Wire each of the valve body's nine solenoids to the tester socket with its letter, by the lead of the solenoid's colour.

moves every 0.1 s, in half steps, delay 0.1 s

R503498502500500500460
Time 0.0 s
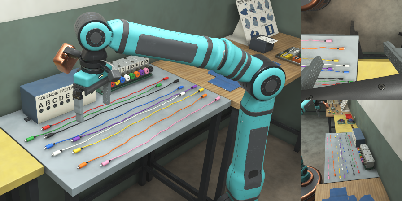C529 R462641477500600500450500414110

R498506511500496500460
R488520526502488501460
R473540545503478502460
R460558565503470502465
R453570579505464503500
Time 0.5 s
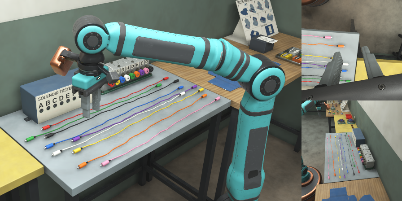C529 R459645482500600501457501410026

R449576586505462503500
R447578590507460504500
R447580590507460504500
R446580591507458504500
R446580591507458504500
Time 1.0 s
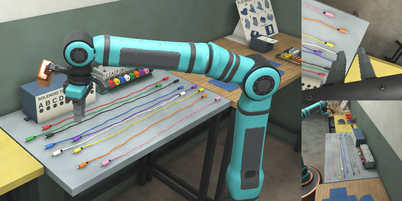C529 R447662500497600504484503401023

R446580591507458504500
R447580590507460504500
R447580590506460502500
R444580590506460502500
R443578592505458503500
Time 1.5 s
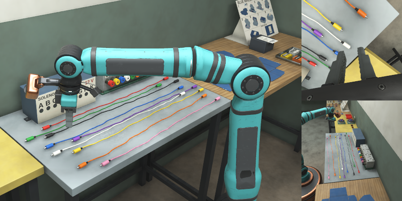C529 R435680518494600507514507401023

R442574593507458504500
R443568596507458504500
R440562597507460504500
R438558600507460504500
R435552604507460504500
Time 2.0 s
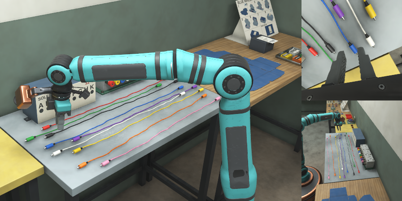C529 R422695538489599508543512411023

R435546604507460504500
R435538604505460503500
R443530592505464503500
R453524577503470502500
R469514551503480502500
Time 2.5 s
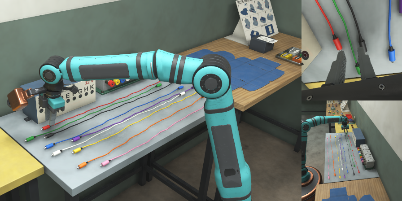C529 R408705559485599508566516427023

hold
R496500509
hold
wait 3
R504494500
hold
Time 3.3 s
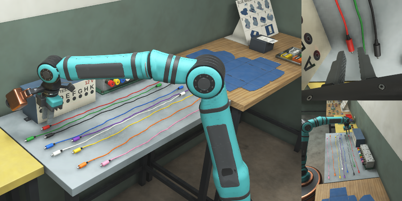C529 R405706564484598508571517432023

R504494500
hold
hold
R501510503
R497522508
R495534508
